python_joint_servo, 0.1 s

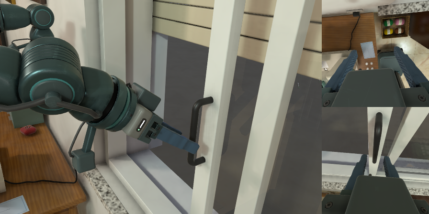R joints 14 110 153 20 -38 -24, 889 -330 1308, 81 1 -58, 0 -100 -1, 36. L joints 4 167 177 0 -90 -4, 794 220 1209, 0 0 -100, 0 -100 0, 80. Torso joints 959. Camera 633 -637 1544, 51 75 -41, 84 -55 4
right.servo_j([0.246, 0.110, 0.153, 0.341, -0.666, -0.413])
right.gripper.move(0.036)
left.servo_j([0.067, 0.167, 0.177, -0.001, -1.570, -0.066])
left.gripper.move(0.080)
torso.move(0.959)

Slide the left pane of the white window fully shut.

right.servo_j([0.237, 0.121, 0.163, 0.321, -0.671, -0.393])
right.gripper.move(0.033)
